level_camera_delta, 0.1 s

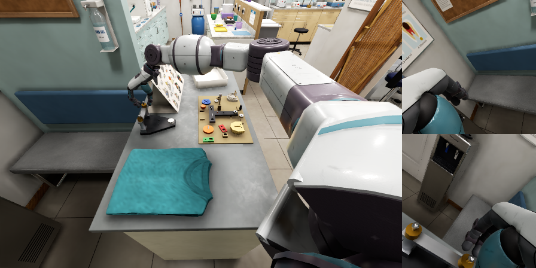R -300 455 677, 1 100 0, -100 1 -8, 33, tips 22 31 153, 33 84 155, 9 85 155. L -562 103 207, 0 100 0, 73 1 -68, 119, tips 22 14 152, 30 -130 154, 6 -130 154. Base. Head -47 45. Camera 569, 0 71 70, 100 0 0

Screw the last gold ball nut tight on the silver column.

R501503500500500500501t500500500i500500500m500501500 L500500500 B500500500
